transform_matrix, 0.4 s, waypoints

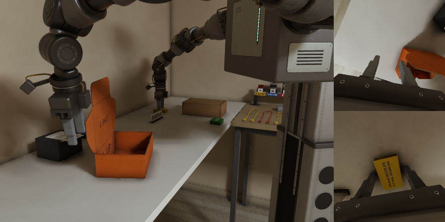R 294 -801 817, 0 0 -100, -36 -93 0, 70. L 622 128 982, -4 -22 -97, -19 -96 22, 48. Base. Camera 494 782 1191, -15 -96 -23, -99 15 0
right matrix: 0.932 -0.362 -0.004 0.294 -0.362 -0.932 -0.001 -0.801 -0.003 0.002 -1.000 0.817; gripper: 0.070
left matrix: 0.980 -0.194 -0.042 0.622 -0.199 -0.955 -0.219 0.128 0.003 0.223 -0.975 0.982; gripper: 0.048
base: 0.000 0.000 0.000

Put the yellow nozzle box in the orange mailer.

right matrix: 0.932 -0.361 0.000 0.294 -0.361 -0.932 -0.004 -0.801 0.001 0.004 -1.000 0.814; gripper: 0.067
left matrix: 0.980 -0.195 -0.042 0.622 -0.199 -0.955 -0.220 0.129 0.003 0.223 -0.975 0.982
